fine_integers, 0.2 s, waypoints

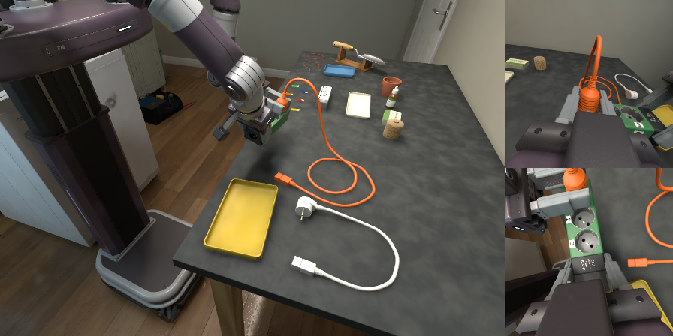R 496 98 976, -12 51 -85, 97 -11 -20, 55. L 524 221 999, 97 -12 -19, -12 -99 1, 35. Camera 745 -439 1362, -33 68 -65, 90 43 0
49587,9787,97591,-20039,-16985,-3449,5458,52352,22145,99885,23591,-1311,19397,3546

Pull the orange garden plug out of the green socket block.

49555,9794,97678,-19986,-16863,-3443,4448,52252,22103,100533,22404,-1270,20704,2572
